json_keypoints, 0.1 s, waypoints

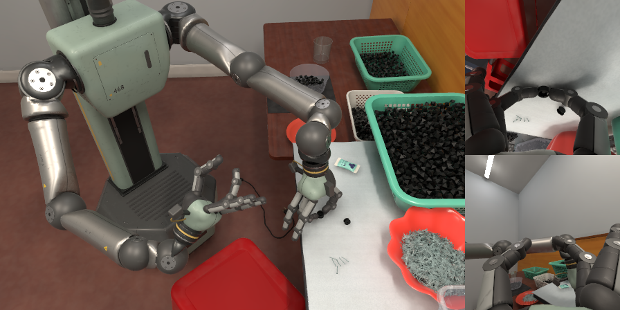R 642 -76 214, 1 76 65, 100 -1 0, 35, tips 0 -28 145, 23 103 129, 0 25 147, -23 103 129. L 785 100 3, 25 -5 -97, 22 98 0, 15, tips 0 19 128, 23 -91 137, 0 -14 130, -23 -96 135. Camera 1073 -409 813, -54 44 -72, 68 73 -6
{"right": {"points": [641.0, -167.9, 136.7, 614.1, -76.1, 214.2, 669.2, -76.4, 214.1], "thumb": [0.0, -27.6, 144.6], "index": [23.0, 102.6, 129.2], "middle": [0.0, 25.3, 146.6], "ring": [-23.0, 102.6, 129.2]}, "left": {"points": [754.8, 106.6, 118.9, 788.6, 117.7, 2.9, 780.9, 83.1, 2.8], "thumb": [0.0, 18.8, 127.8], "index": [23.0, -91.5, 137.3], "middle": [0.0, -14.3, 129.6], "ring": [-23.0, -95.6, 134.5]}}

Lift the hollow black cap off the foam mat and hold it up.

{"right": {"points": [640.7, -168.0, 137.4, 614.7, -75.3, 214.2, 669.2, -75.9, 213.9], "thumb": [0.0, -27.0, 144.2], "index": [23.0, 102.7, 128.6], "middle": [0.0, 25.6, 146.7], "ring": [-23.0, 102.7, 128.6]}, "left": {"points": [754.0, 107.5, 128.6, 788.0, 116.5, 12.7, 781.2, 85.0, 12.7], "thumb": [0.0, 17.7, 128.4], "index": [23.0, -90.4, 137.8], "middle": [0.0, -11.7, 129.2], "ring": [-23.0, -90.5, 137.9]}}
